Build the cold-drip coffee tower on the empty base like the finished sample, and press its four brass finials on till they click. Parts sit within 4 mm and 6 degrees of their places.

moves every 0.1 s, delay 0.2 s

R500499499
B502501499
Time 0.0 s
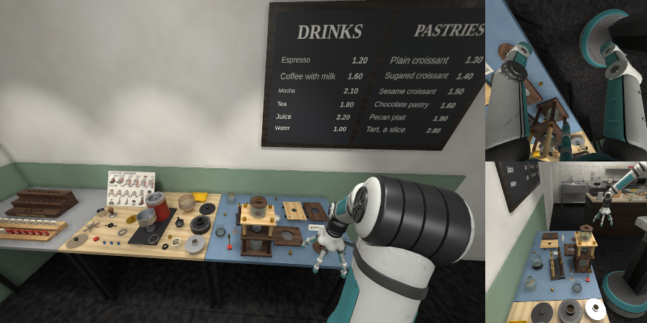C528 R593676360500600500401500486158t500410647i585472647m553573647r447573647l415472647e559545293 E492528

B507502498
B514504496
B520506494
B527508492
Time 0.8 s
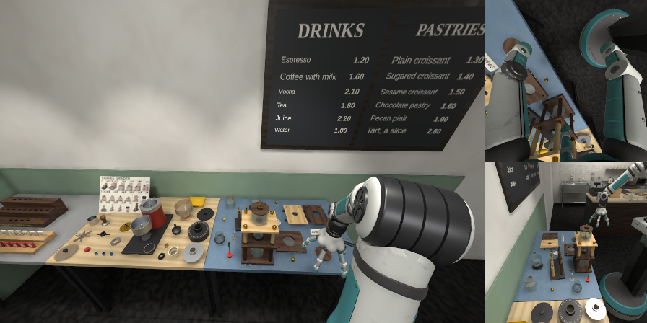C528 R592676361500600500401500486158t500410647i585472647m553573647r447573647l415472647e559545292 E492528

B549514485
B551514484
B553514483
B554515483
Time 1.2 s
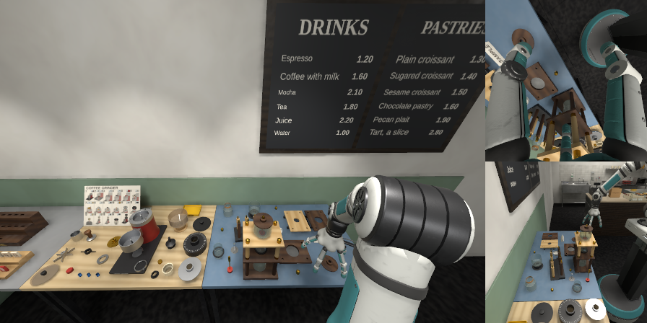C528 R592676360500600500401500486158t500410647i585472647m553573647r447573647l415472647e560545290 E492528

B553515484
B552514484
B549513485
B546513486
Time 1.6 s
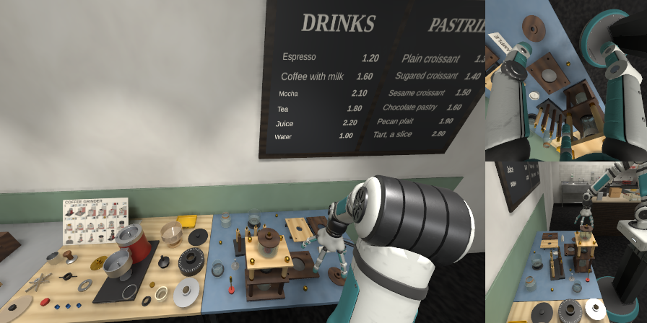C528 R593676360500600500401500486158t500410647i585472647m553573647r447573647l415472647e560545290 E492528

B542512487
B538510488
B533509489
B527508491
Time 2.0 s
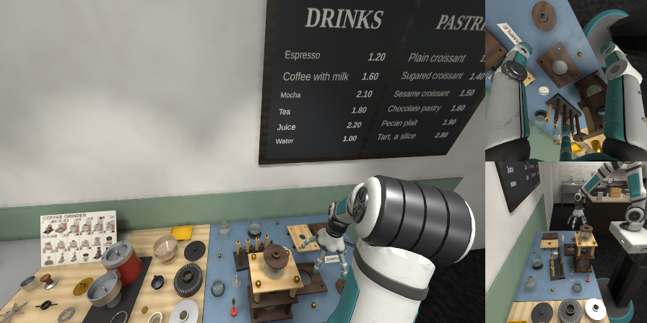C528 R593676360500600500401500486158t500410647i585472647m553573647r447573647l415472647e560545290 E492528

B520506494
B513504496
B507502498
hold
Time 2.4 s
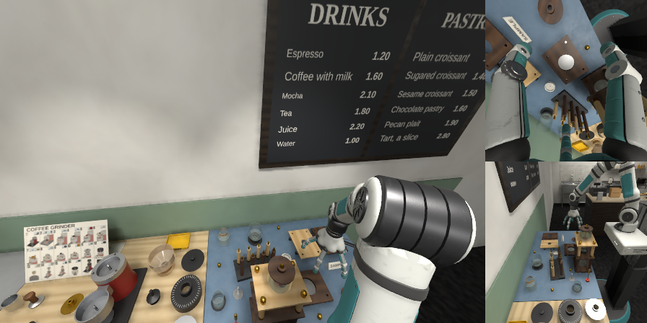C528 R593676360500600500401500486158t500410647i585472647m553573647r447573647l415472647e559545291 E492528

hold
hold
R500500500
hold
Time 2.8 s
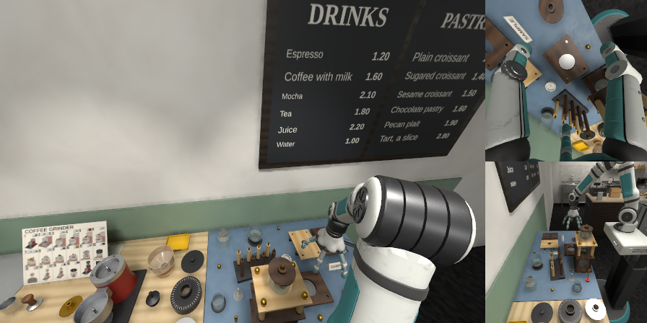C528 R592676360500600500401500486158t500410647i585472647m553573647r447573647l415472647e559545293 E492528

hold
hold
hold
E493510
E475535
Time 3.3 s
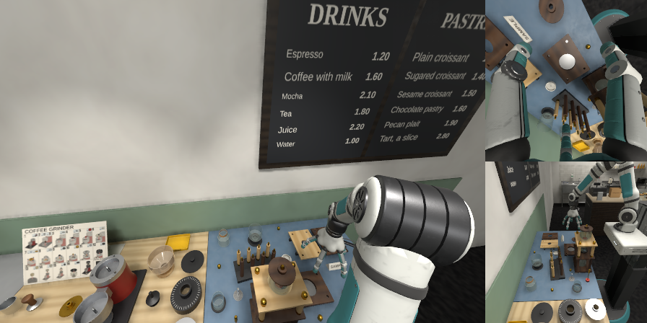C528 R592676360500600500401500486158t500410647i585472647m553573647r447573647l415472647e559545293 E492528

E454564
E440583
E441581
E458558
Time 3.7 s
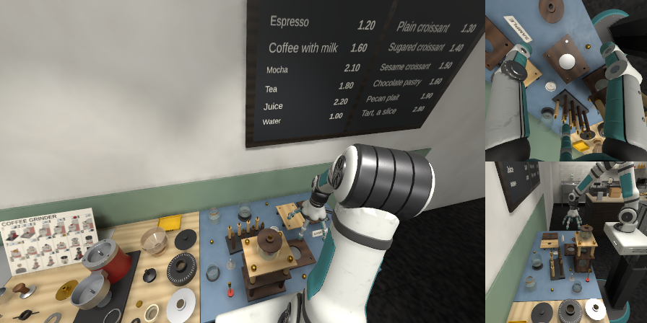C538 R576672371500600500403500475158t500410647i585472647m553573647r447573647l415472647e551541300 E485538

hold
hold
hold
hold
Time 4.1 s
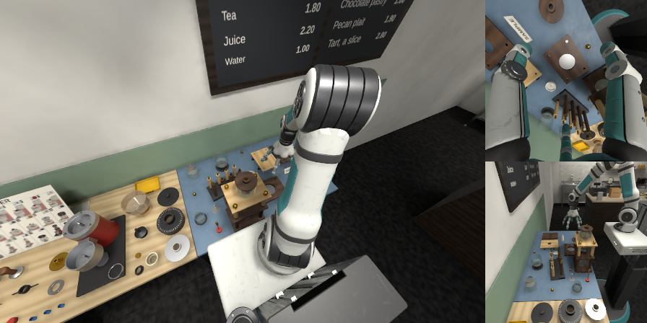C551 R551668384500600500409500458158t500410647i585472647m553573647r447573647l415472647e538537310 E475552

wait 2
R496493502t500501500i499500500m499499500r501499500l501500500
R490486505500501500500t500504500i496501500m497496500r503496500l504501500
R480485512t500508500i493503500m496494500r504494500l507503500
R470488519500502500500t500510500i491503500m495492500r505492500l509503500
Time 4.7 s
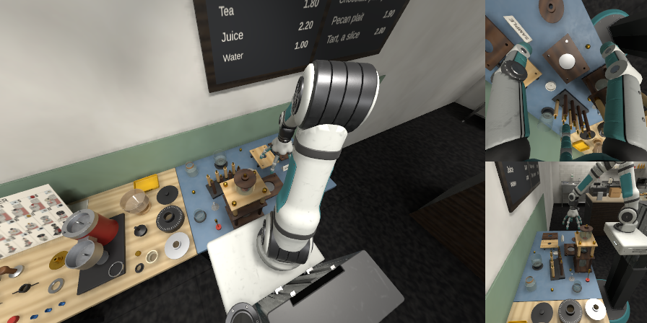C552 R549667385500600500409500458158t500410647i585472647m553572647r447572647l415472647e537536310 E475552

R461493524500502500500t500510500i490503500m494492500r506492500l510503500
R456496527500503500500t500508500i490503500m494491500r506491500l510503500
R453500526500503501500t500506500i490503500m494492500r506492500l510503500
R452503523500503501500t500505500i490503500m494491500r506491500l510503500
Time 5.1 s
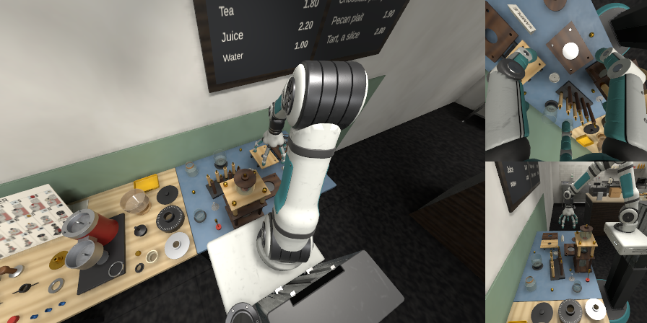C552 R537662393501600500408500460142t500421647i575476647m547564647r453564647l425476647e533537312 E475552

R452507520501503501500t500506500i490503500m493491500r507491500l510503500
R451509517501503501500t500507500i490504500m493491500r507491500l510504500
R450511513501504500500t500508500i490504500m493491500r507491500l510504500
R450513510500504500500t500508500i489504500m493491500r506491500l511504500
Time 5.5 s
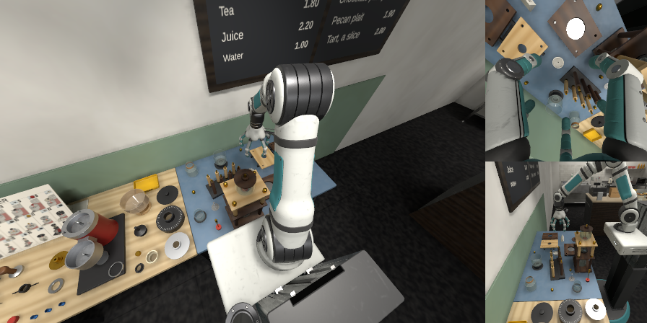C552 R518663402501600499407500464123t500428647i565479647m540555647r460555647l435479647e526542321 E475552

R450515508500504501500t500508500i489503500m493491500r507491500l511503500
R450517507501504501500t500508500i489503500m493491500r507491500l511503500
R451518506501504501500t500508500i489503500m493491500r507491500l511503500
R451518504500504501500t500509500i495502500m497495500r503495500l505502500
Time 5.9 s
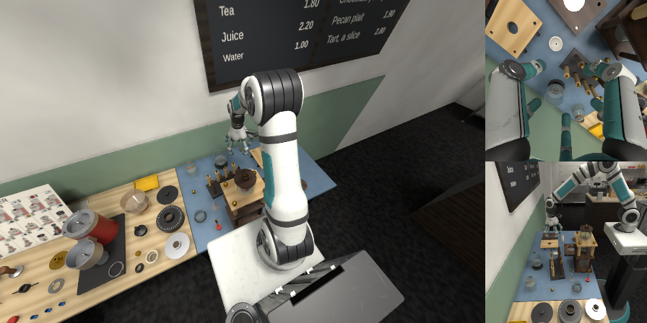C552 R494669409501600499405501470096t500439647i551484647m531543647r469543647l449484647e517548329 E475552

R451518503500504501500t500510500i495502500m497496500r503496500l505502500
R451519503501503501500t500511500i497501500
R451519503501503501500t500504499i492503498m495493498r505493498l508503498
R451519503500504500500t500515495i477508491m486481491r514480491l524508491
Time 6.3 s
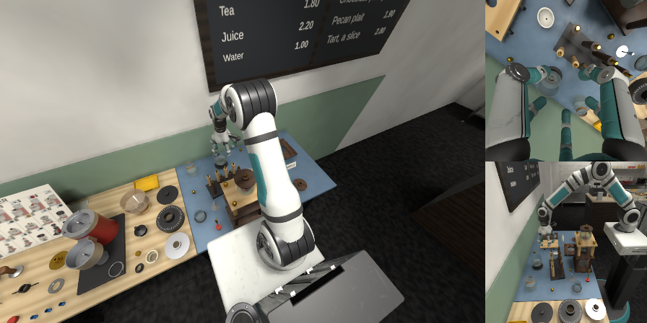C552 R474676411501600499403500475078t500448647i543486647m526536647r474536647l457486647e506556335 E475552

R451519503500504500500t500503500i500500499m501500500r500500499l501500500
R452519503500503501500i506498502m504505502r496505502l494498502
R452520502501503501500t500496502i512496504
R452521503501503501500
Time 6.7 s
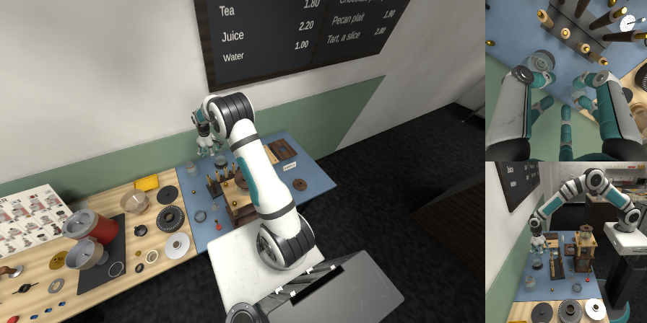C552 R449686412501600500402501481047t500462644i528491642m517523643r483523642l473491643e494568340 E475552

R453522503500503501500
R455523503500503501500
R460524502
R468523501501502501500
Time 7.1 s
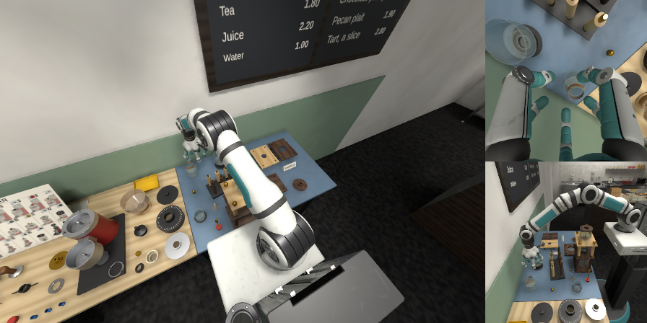C552 R428696414501600500401501486066t500458646i539488646m524533647r476533647l461487647e483584343 E475552

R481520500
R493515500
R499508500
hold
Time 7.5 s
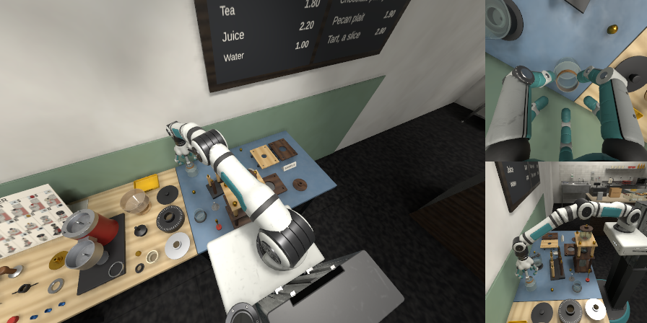C552 R414706414501600500401501489066t500458646i539487646m524533647r476533647l461487647e476602344 E475552

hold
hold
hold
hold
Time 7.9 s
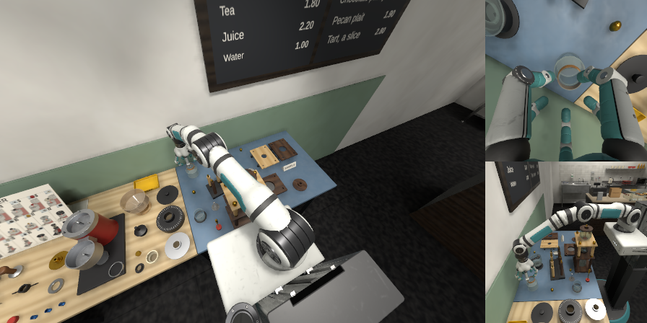C552 R413709415500600500401500489066t500458646i539487646m524533647r476533647l461487647e475605344 E475552

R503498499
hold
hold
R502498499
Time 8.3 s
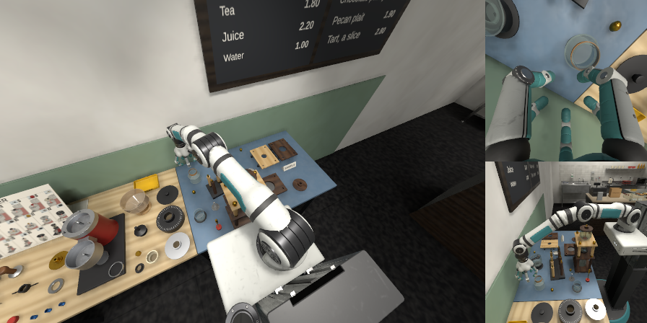C552 R413709415500600500401500489066t500458646i539487646m524533647r476533647l461487647e475604344 E475552

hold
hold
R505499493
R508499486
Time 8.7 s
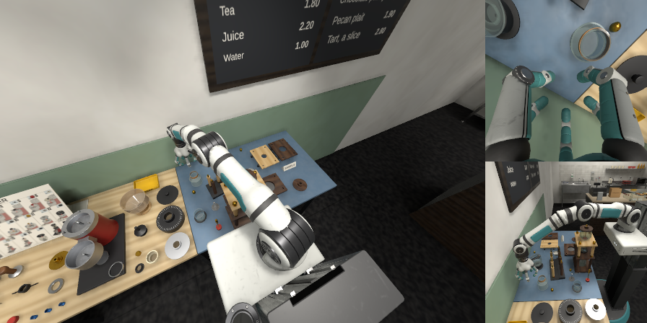C552 R414708415500600500401500489066t500458646i539487646m524533647r476533647l461487647e475604344 E475552

R512498477
R516498470
R518498468
R517499470
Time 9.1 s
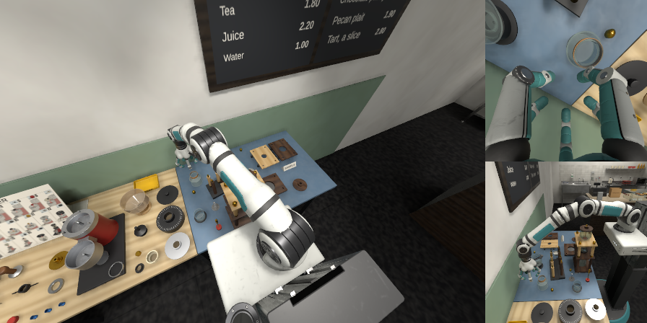C552 R416709409500600500401500489066t500458646i539487646m524533647r476533647l461487647e476596342 E475552

R514499476499501500500
R510499483
R506499491
hold
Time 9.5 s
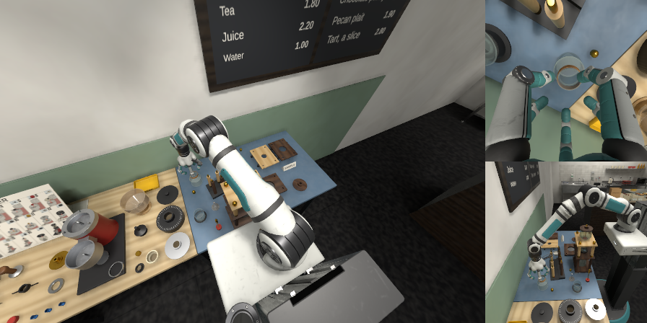C552 R423708397500600500401500489066t500458646i539487646m524533647r476533647l461487647e478582338 E475552

R501499499
hold
R501500500
R501505500
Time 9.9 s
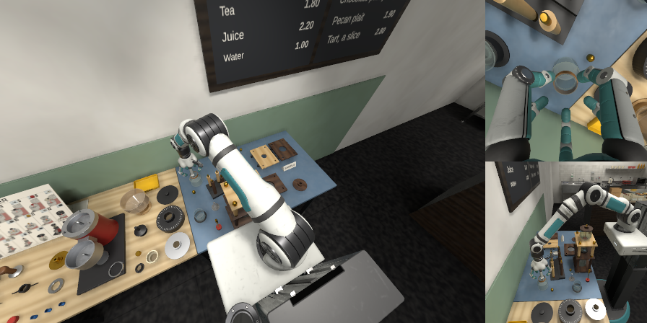C552 R424708395500600500401500490066t500458646i539487646m524533647r476533647l461487647e478581337 E475552

R501512501
R500517500
R501519500
R501518500
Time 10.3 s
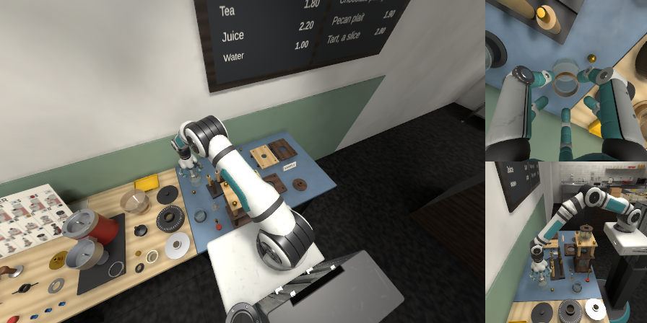C552 R424712395500600500401500490066t500458646i539487646m524533647r476533647l461487647e477583338 E475552

R501514500
R501508499
hold
hold
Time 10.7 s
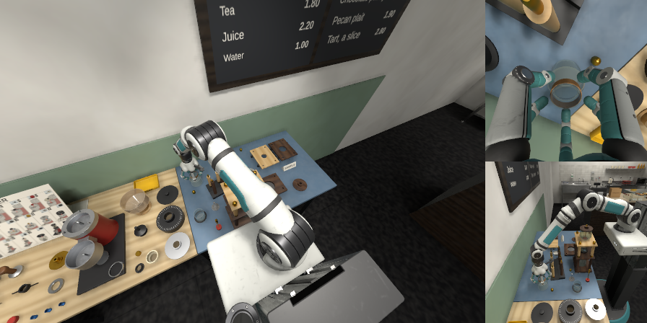C552 R423720395500600500401500490066t500458646i539487646m524533647r476533647l461487647e476589339 E475552

hold
Rt500503500i497501500m498497500r502497500l504501500
Rt500506500i494502500m496494500r504494500l507502500
Rt500509500i491503500m494492500r506492500l510503500
Rt500510500i491503500m497496500r504496500l505502500
Rt500505500i496501500m496496500r504496500l506502500
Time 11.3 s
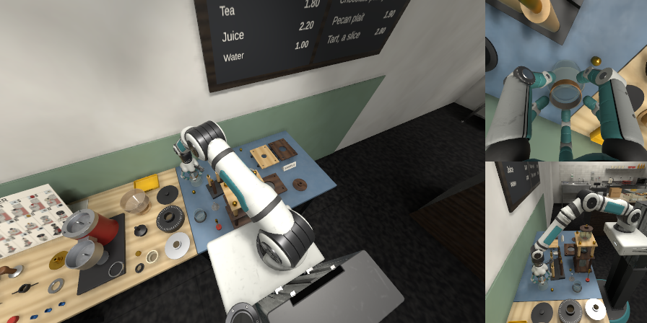C552 R423720395500600500401500490064t500460646i538488646m523532647r476532647l462488647e476589339 E475552

Rt500501500m499499500r501499500l501500500
Rt500506497i491503496m493491496r507490496l511504496
Rt500514493i479506490m487482489r513482489l521507489
Rt500520489i472509484m482475483r518475483l529509483
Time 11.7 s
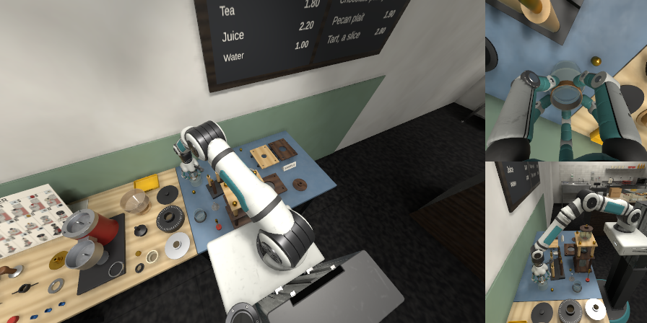C552 R423720395500600500401500490048t500468647i531490647m519526647r481526647l470490647e476589339 E475552

Rt500519490i473508485m483477484r517477484l527509484
R502494500t500519491r516478485
R503487500i474508486l526509485
R506477502500501500500
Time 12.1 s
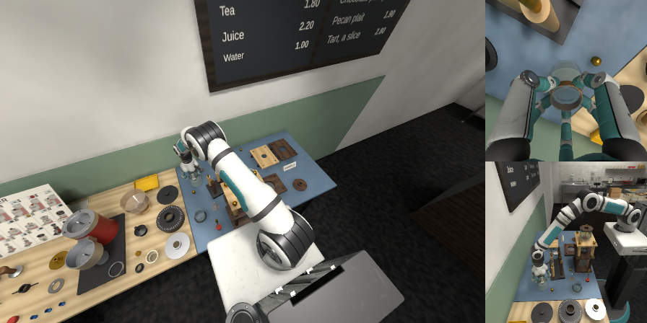C552 R423720395500600500401500490043t500470645i529491645m518524646r483524646l472491645e476589339 E475552

R512466506500503500500
R520460512500505500500
R528459516500506500500
R532461519500507500500
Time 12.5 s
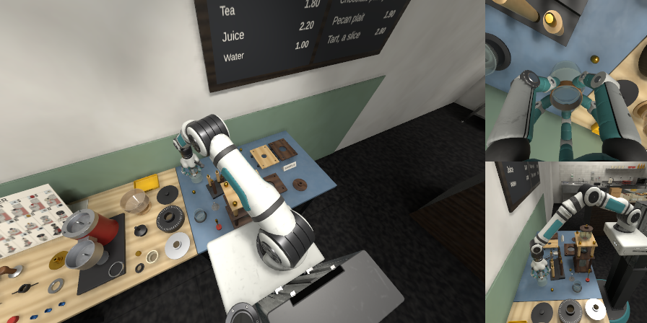C552 R427709397500600500400500492043t500470645i529491645m518524646r483524646l472491645e479583338 E475552

R534462521500507500500
R537465520500507500500
R539468519500508500500
R543471517500509499500
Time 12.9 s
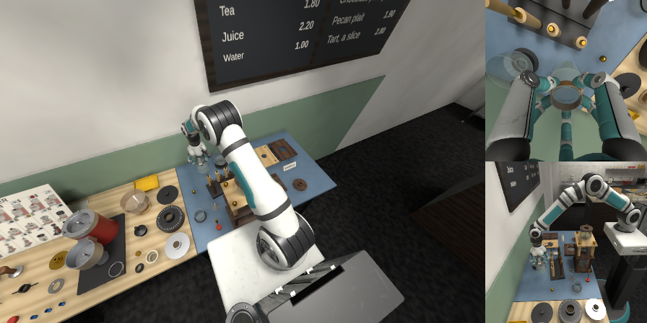C552 R440693406499600500400499503043t500470645i529491645m518524646r483524646l472491645e488571338 E475552

R545474516500509499500
R548479512500508500500
R551484509500508500500
R553488506500509500500m483478485l527508485
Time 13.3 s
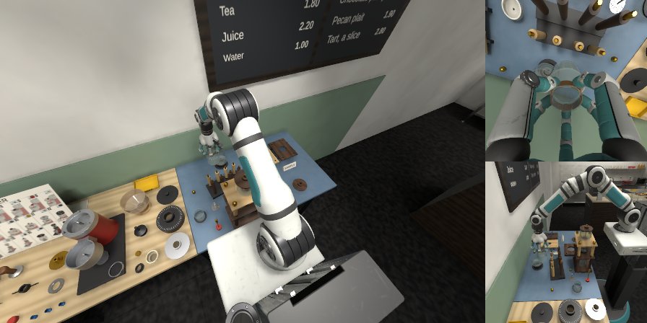C552 R459681413500600500401500516043t500470645i529491645m518524646r483524646l472491645e499563338 E475552

R554493503500510500500
R554497500500509499500
R554500497500509499500
R553503493500509500500
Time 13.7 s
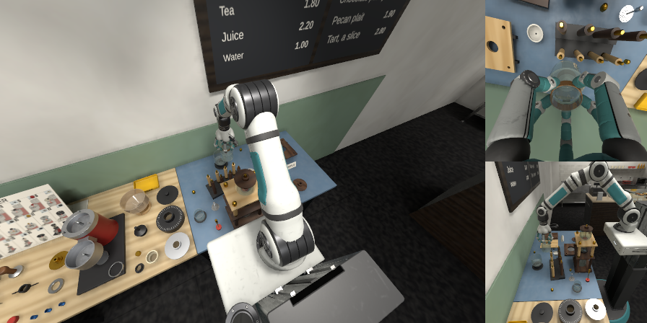C552 R481678415499600500404499529043t500470645i529491645m517524646r483524646l472491645e509557337 E475552

R552506489500509500500
R551509486500509499500
R549513482500509499500
R546516479500509500500
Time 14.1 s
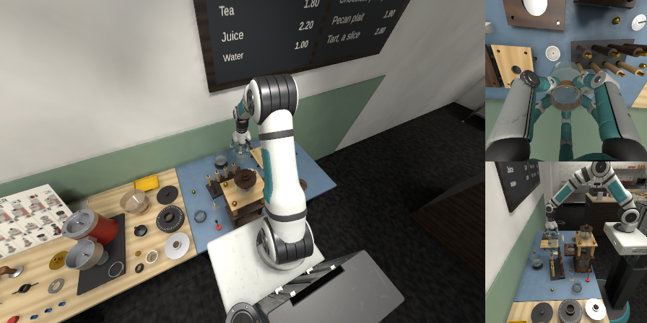C552 R504680412499600500409499542043t500470645i529491645m517524646r483524646l472491645e519552335 E475552

R544518476500508500500
R541520473500508500500
R539522470500508499500
R537524470500507499500
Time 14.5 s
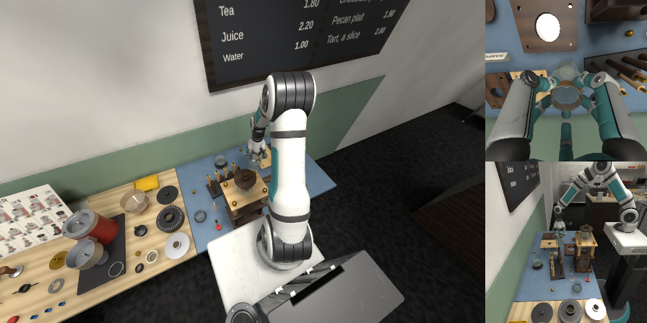C552 R523688403499600500415499553043t500470645i529491645m517524646r483524646l472491645e527550334 E475552

R535526470500507500500
R532527472500506500500
R528527476500505500500
R520525483500504499500
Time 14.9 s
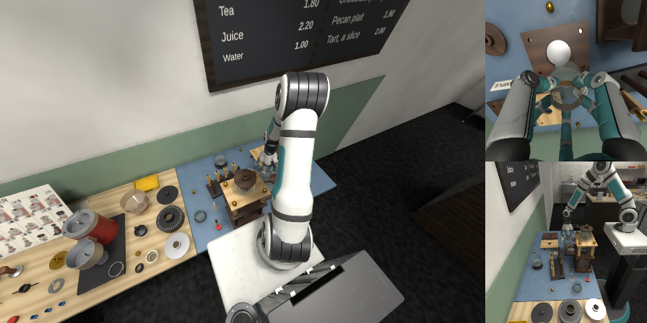C552 R539699391499600500422499562043t500470645i529491645m517524646r483524646l472491645e535551335 E475552

R511522490
R504515496500501500500
hold
hold
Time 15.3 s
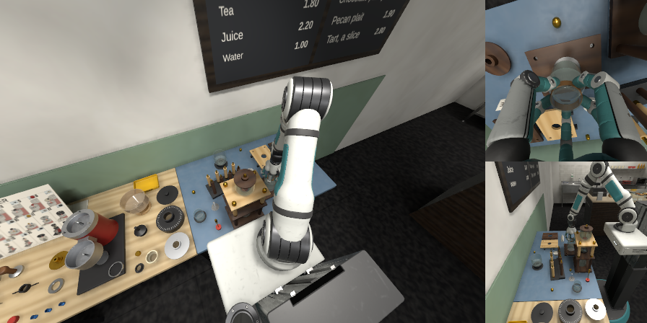C552 R546710384500600500425500566043t500470645i529491645m517524646r483524646l472491645e540555339 E475552

hold
R500499499
hold
R500499499
R499499499
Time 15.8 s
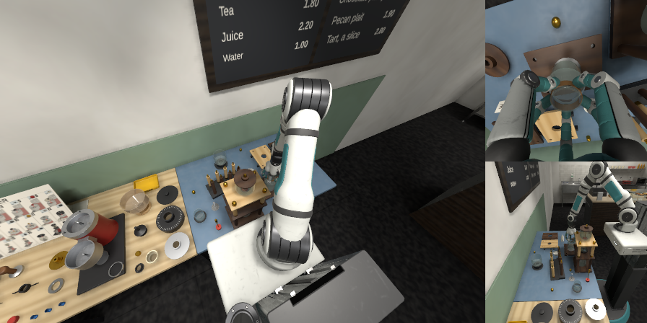C552 R546711385499600500425499566043t500470645i529491645m517524646r483524646l472491645e541556341 E475552

R499500499
hold
hold
hold
R500499498
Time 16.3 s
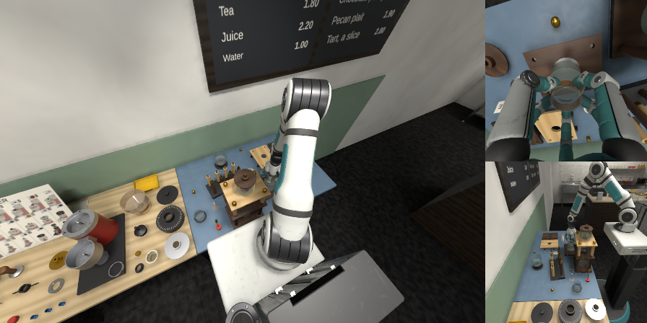C552 R546711385499600500425499566043t500470645i529491645m517524646r483524646l472491645e540557341 E475552

R500501497
R499503496
R499504496
R500504498
R501504499
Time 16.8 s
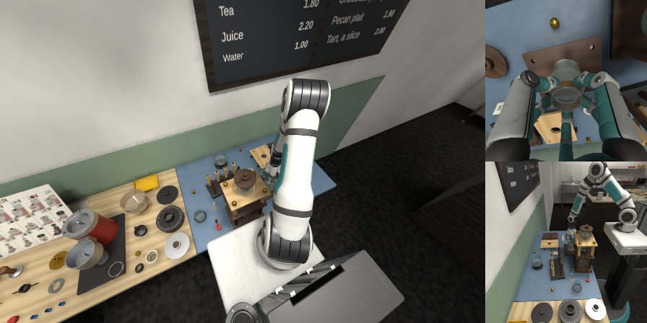C552 R546713384499600500425499566043t500470645i529491645m517524646r483524646l472491645e540557341 E475552

R501504499
R500504499i474509485
R500505499
R500505499
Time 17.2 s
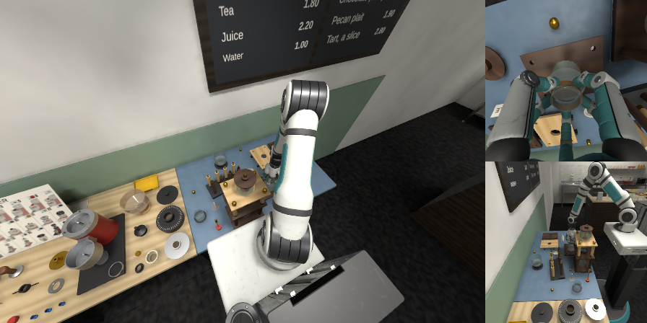C552 R546715384499600500425499566043t500470645i529491645m517524646r483524646l472491645e541559343 E475552

R500504499
R500504499
R500503499
hold
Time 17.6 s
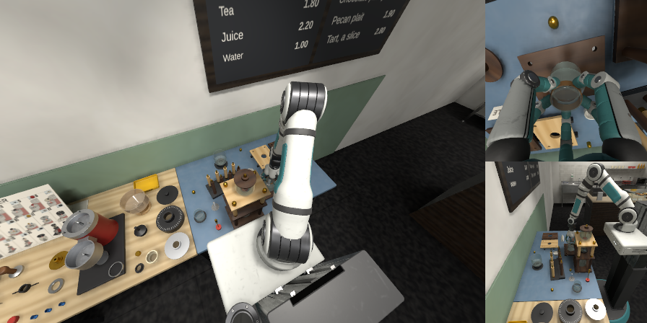C552 R546718384499600500425499566043t500470645i529491645m517524646r483524646l472491646e541560344 E475552

hold
R500499499
hold
hold
hold
Rt500518492i474508486m484477486l526508486
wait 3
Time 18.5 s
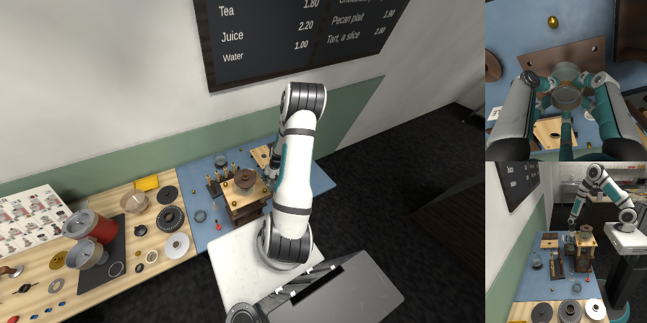C552 R546718384500600500425499566043t500470645i529491645m517524646r483524646l472491646e541561345 E475552

Rt500514494i480506490m488482490r513483490l520506490
Rt500505498i493502497m496494497r504494497l507502497
Rt500499500i500500501m500501500r500500501l500500501
Ri501500500r500501500l499500500
Rt500499500m500501500r500500499
Ri500500499r500500499l500500499
Rt500497500i502499500m501502500r499502500l498499500
Rt500492500i507497500m505506500r495507500l492497500
Rt500491500i509497500m506508500r493509500l490497500
Rt500494501i507498501r495506501l492498501
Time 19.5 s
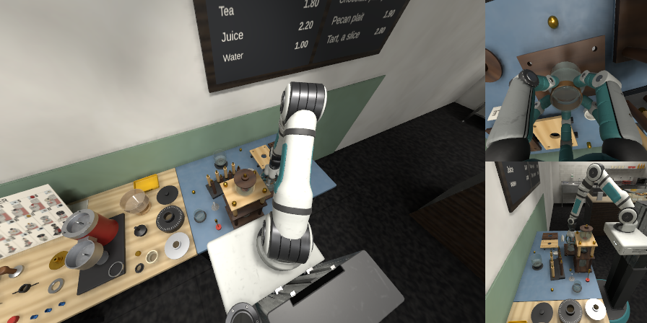C552 R546718384499600500425499566049t500467646i531490645m519526646r481526646l470490646e541561345 E475552

Rm502503501
hold
R500498499
R500495499
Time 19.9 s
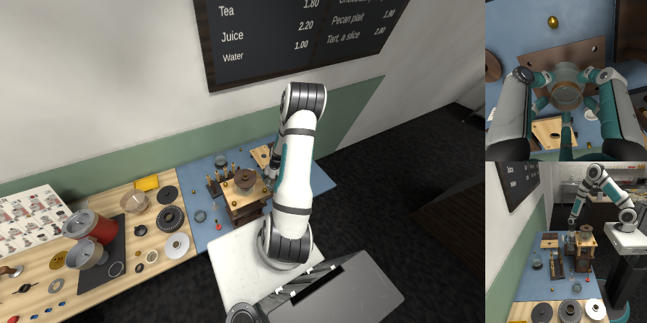C552 R546718384499600500425499566067t500459647i539488646m524534647r475534647l460487647e541561345 E475552

R501489499
R501480499
R500473499
R500474499
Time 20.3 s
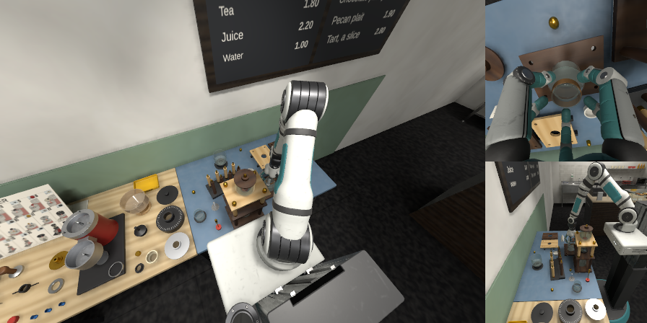C552 R546715383499600500425499566066t500459647i540488646m524533647r475534647l460487647e541559343 E475552

R500479499
R500488499
R500495499
hold
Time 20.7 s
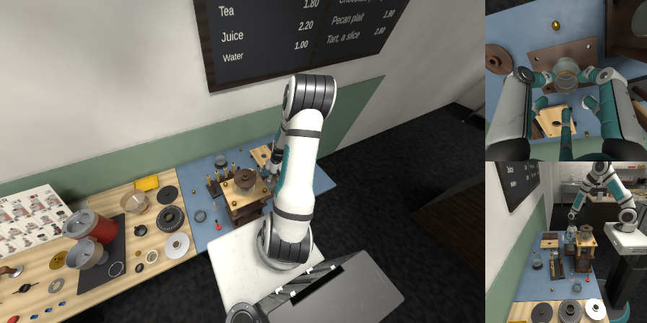C552 R546705384499600500425499566066t500459647i540488646m524533647r475534647l460487647e540552337 E475552

hold
hold
B499494500
B498483500
B497470501
